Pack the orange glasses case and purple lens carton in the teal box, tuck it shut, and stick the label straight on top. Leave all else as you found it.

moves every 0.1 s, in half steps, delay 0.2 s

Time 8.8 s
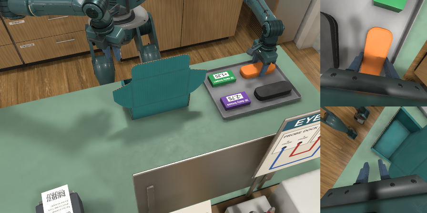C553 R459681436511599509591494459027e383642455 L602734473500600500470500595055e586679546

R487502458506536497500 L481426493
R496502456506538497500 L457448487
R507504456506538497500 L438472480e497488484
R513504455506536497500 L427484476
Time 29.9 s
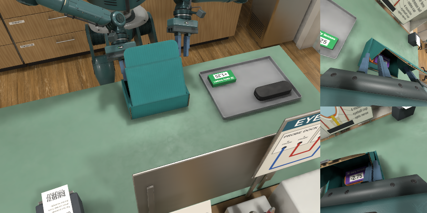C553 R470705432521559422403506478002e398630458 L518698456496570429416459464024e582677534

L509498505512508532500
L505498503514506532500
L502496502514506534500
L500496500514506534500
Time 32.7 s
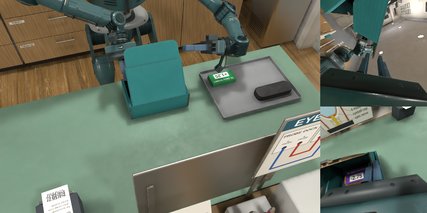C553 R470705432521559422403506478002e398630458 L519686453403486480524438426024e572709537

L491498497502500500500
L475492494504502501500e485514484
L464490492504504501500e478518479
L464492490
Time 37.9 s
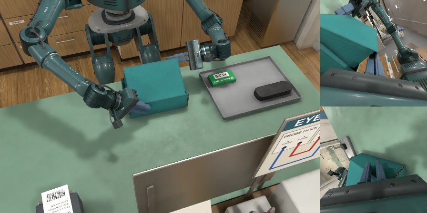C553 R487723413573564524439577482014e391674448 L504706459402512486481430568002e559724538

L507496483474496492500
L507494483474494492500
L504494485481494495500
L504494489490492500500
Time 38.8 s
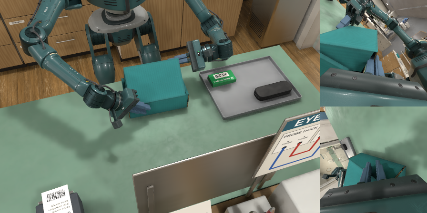C553 R487723413573564524439577482014e391674448 L505705456403516484478448583002e558723534

L499488504530492509500
L499488504534494510500e512494508
L499490506536496510500e514492508
L499492506536496510500
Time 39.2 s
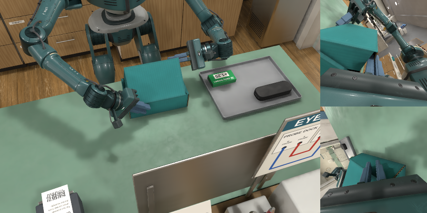C553 R487723413573564524439577482014e391674448 L505704456402513484479435573002e559723535

L499490504536496510500
L501490504536496510500
L500490502536496510500
L500488502536496510500
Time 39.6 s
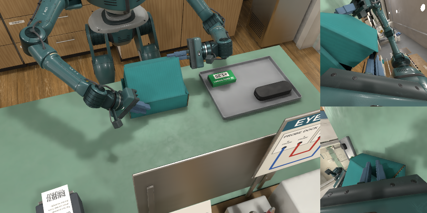C553 R487723413573564524439577482014e391674448 L504701458401510487485416553002e561722536

L500488502539496512500
L500490500534496510522
L502494500521496506500
hold
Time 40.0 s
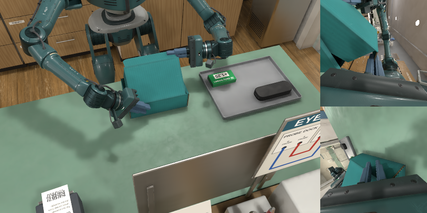C553 R487723413573564525439577482014e391674448 L504698459401504489493403525002e562721536

hold
hold
hold
L506500501500500500503
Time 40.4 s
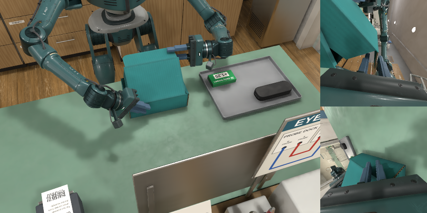C553 R487723414573564525439577482014e391674448 L504698459401503488494402518024e563721536

L536498506500502498500
L563494510497504494515
L551488512491506483500
L518484511485510474519
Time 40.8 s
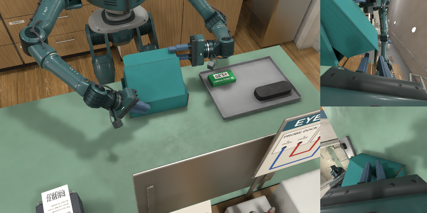C553 R487723413573564525439577482014e391674448 L510697460401504489493402519031e565718537

L498482511483512471500
L493484509483512471500
L493484507483512471500
L493482507483512471500
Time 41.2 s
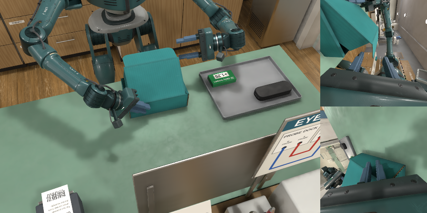C553 R487723413573564525439577482014e391674448 L514694462402520494479407529055e568713534

L493484507482512469500
L495484507482512469500
L495482507483512471500
L495482507485512470500
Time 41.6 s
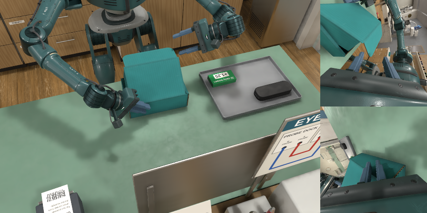C553 R487723413573564525439577482014e391674448 L512691464409542499462419544055e570706529

L495482507485512470500
L495482505483512471500
L492484503483512471500e504456479
L490486502483512471500e509446484
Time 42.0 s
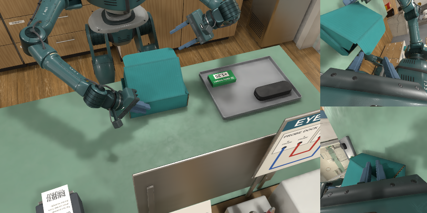C553 R487723413573564525439577482014e391674448 L511686465423564500448438559055e571696522

L487486498483512471500e507442483
L483488493483512471500e503444481
L478492490483512471500e494450475
L473494486483512471500e487448470
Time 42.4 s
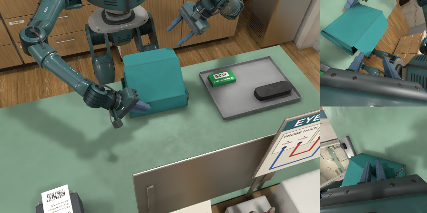C553 R487723414573564525439577482014e391674448 L509683465440580497443460571055e572684518

L468496479483512471500e482450469
L463498476483512471500e471454460
L457500473483512471500e467454459
L454500469483512471500e461448460
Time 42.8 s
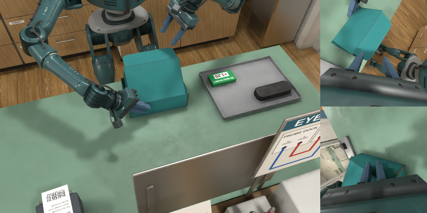C553 R487723413573564525439577482014e391674448 L502682461459591490443483581055e568673510

L454502467483512471500e459450464
L454504467483510471500e451460462
L454502467483512471500
L452500468481512471500
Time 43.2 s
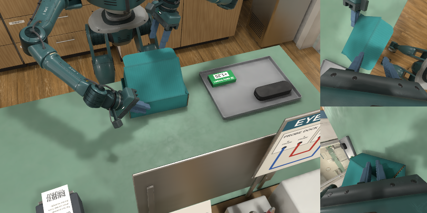C553 R487723414573564525439577482014e391674448 L492683455480596481450507586055e558662501

L452500468481512471500e445450473
L452500468483512471500e441444478
L454500467483512471500e437458478
L456500469483510474500
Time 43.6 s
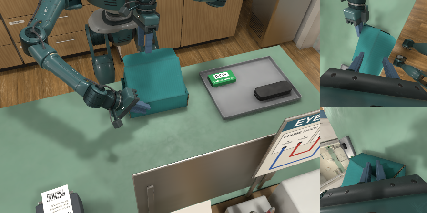C553 R487723413573564525439577482014e391673448 L482683447500595469463529588055e545652494

L473498482489506486500
L491500495497502494500
hold
hold
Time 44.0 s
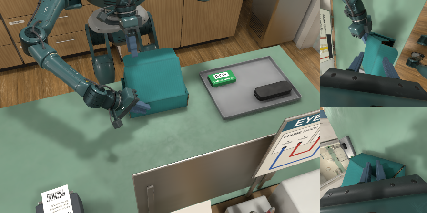C553 R487723413573564525439577482014e391674448 L474683442512591460474542587055e536649492

hold
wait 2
L502500502
hold
hold
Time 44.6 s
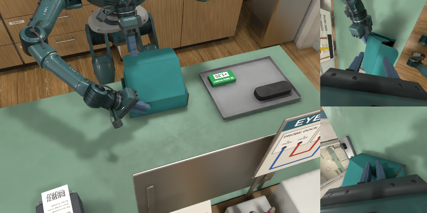C553 R487723413573564525439577482014e391674448 L474683442512591460474542587055e536649492

hold
L498522511500502500500
L497544521
L498550525500502500500
L497548521500504500500
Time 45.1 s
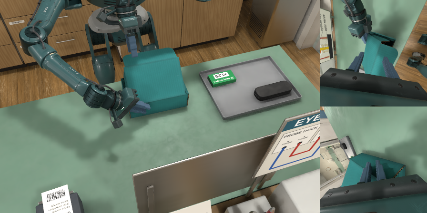C553 R487723413573564525439577482014e391674448 L474685443512591460474542587055e537650492

L496538515
L499528506500500500500
L498524502
L500524500
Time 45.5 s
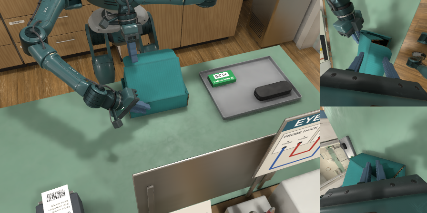C553 R487723413573564525439577482014e391674448 L474696448511591459476542587055e539656491

L502524498
L501524496
L503524493
L503522491
